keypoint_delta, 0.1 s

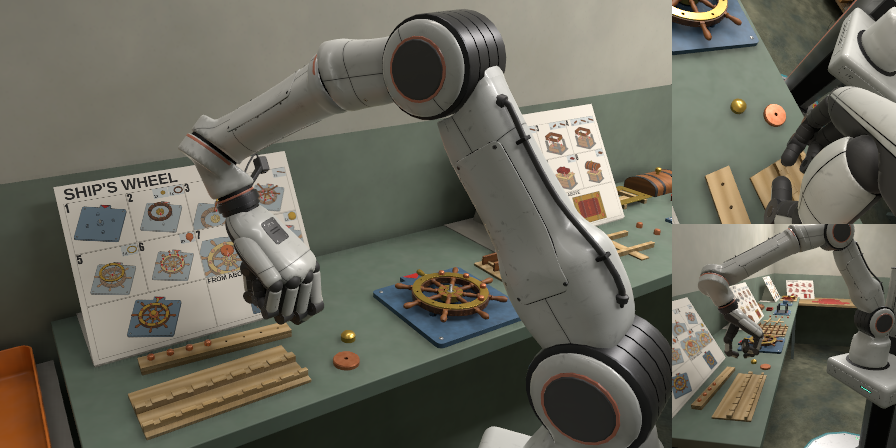R -102 530 881, -17 98 10, 87 20 -46, 4, tips 24 48 155, 25 86 157, 9 62 105, -14 57 94, -30 55 84. Base. Camera 603, 0 38 92, 100 1 0

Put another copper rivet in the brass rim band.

R436511505502502491503501494t500500500i500500500m500500500l500500500 B500500500
